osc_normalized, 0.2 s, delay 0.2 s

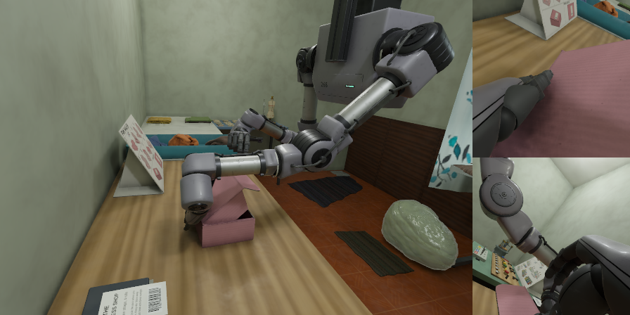R 380 -44 997, 28 69 -67, 25 62 74, 47, tips 15 16 124, 23 78 125, 5 77 125, -11 40 66, -27 38 60. L 485 35 846, -72 -25 -65, -56 77 32, 30, tips 56 -104 75, 30 -144 97, 5 -153 102, -20 -145 98, -44 -123 85. Base. Camera 669 690 1256, -33 -89 -31, -94 32 6

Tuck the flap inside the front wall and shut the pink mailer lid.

[0.017, 0.001, -0.109, 0.000, 0.000, 0.000, 0.02, 0.000, 0.000, 0.000, 0.000, 0.000, 0.000, 0.000, 0.000, 0.000, 0.000, 0.000, 0.000, 0.000, 0.000, 0.000, 0.000, 0.000, 0.000, 0.000, 0.000, 0.000, 0.38, 0.000, 0.000, 0.000, 0.000, 0.000, 0.000, 0.000, 0.000, 0.000, 0.000, 0.000, 0.000, 0.000, 0.000, 0.000, 0.000, 0.000, 0.000]
